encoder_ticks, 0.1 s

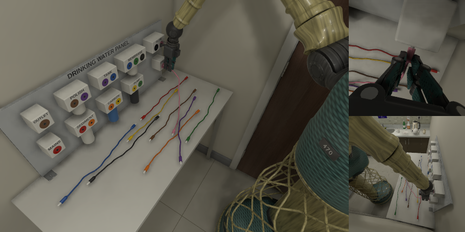R joints 155 52 -38 99 -43 -24 23, 471 -816 164, 8 -10 -99, -70 -71 2, 13. Torso joints 782. Base. Camera 683 231 867, -17 -67 -72, -98 20 4
3808,2644,1616,3179,1558,1770,2308,13,782,0,0,2048

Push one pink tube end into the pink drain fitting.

3784,2628,1613,3187,1546,1847,2332,0,782,0,0,2048
